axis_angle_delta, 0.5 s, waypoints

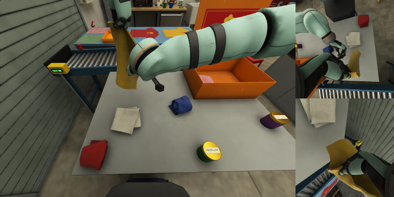R 578 27 230, 83 -32 -46, 17 92 -34, 0, tips 12 35 106, 19 46 107, 3 43 106. L 598 101 383, 60 44 -66, 45 50 74, 0, tips 10 -32 105, 18 -38 104, 3 -40 107. Base. Head 0 36. Camera 212 0 475, 64 0 -77, 0 -100 0

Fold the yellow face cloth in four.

right position: -0.7 -1.5 0.7; rotation: -0.62 0.48 0.62 13.3; gripper: 0.0; thumb: 0.8 4.5 -2.9; index: -0.5 -3.1 -1.8; middle: 0.1 -1.5 -0.9
left position: -1.1 1.0 -0.5; rotation: 0.05 0.20 -0.98 5.9; thumb: 0.9 -4.1 -2.6; index: -0.4 2.4 -1.6; middle: 0.2 1.6 -1.0
